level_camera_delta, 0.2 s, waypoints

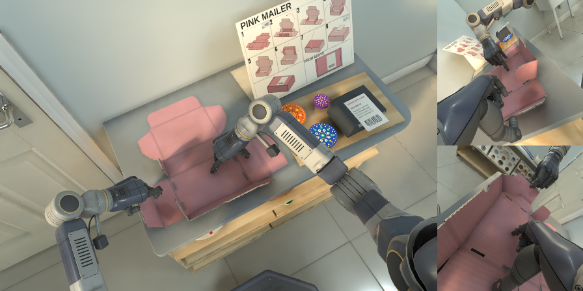R -19 902 400, -1 100 0, -91 -1 -42, 72, tips 15 -14 121, 15 102 125, 6 44 75, -10 40 66, -22 39 60. L -247 865 268, 16 98 10, -84 19 -51, 27, tips 16 -18 106, 16 -77 108, 6 -44 74, -10 -40 66, -22 -39 60. Base. Camera 915, -5 89 46, 100 6 0

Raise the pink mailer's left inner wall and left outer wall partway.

R502515500499500498485t497506501i501488502m500500500r500500500l500500500 L519506505499500500499t500498500i500501499m500500500r500500500l500500499 B501500500
